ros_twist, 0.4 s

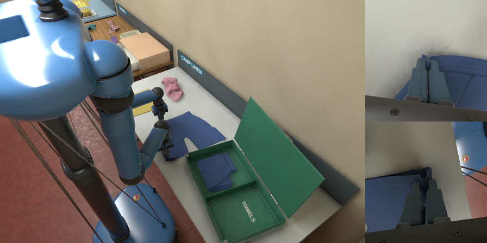R 295 -43 53, -1 0 -100, -98 19 0, 10. L 421 229 42, -1 0 -100, 99 -15 -1, 6. Base. Camera -37 -791 1111, 37 61 -70, 83 -56 -4

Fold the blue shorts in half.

right_twist: {linear: {x: -0.057, y: 0.068, z: 0.031}, angular: {x: 0.01, y: -0.01, z: -0.16}}
right_gripper: {position: 0.006}
left_twist: {linear: {x: -0.022, y: 0.046, z: 0.019}, angular: {x: 0.01, y: 0.01, z: -0.15}}
left_gripper: {position: 0.000}
cmd_vel: {linear: {x: 0.000, y: 0.000}, angular: {z: 0.000}}
